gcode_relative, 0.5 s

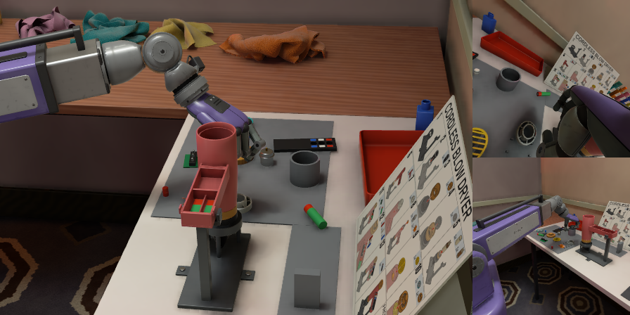R 644 280 100, 5 -1 -100, 99 -11 6, 20, tips 16 20 106, 16 75 106, 7 36 86, -9 31 78, -18 32 70. Base. Camera 1076 -865 795, -31 82 -49, 94 33 -4

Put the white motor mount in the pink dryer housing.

G91 G1 X-0.1 Y2.4 Z-41.1 A-0.2 B0.0 C-0.3 S22.1
M100 (thumb) -0.1 -2.6 0.4
M100 (index) -0.3 1.9 0.2
M100 (middle) -1.0 0.5 1.1
M100 (ring) 0.0 0.5 1.0
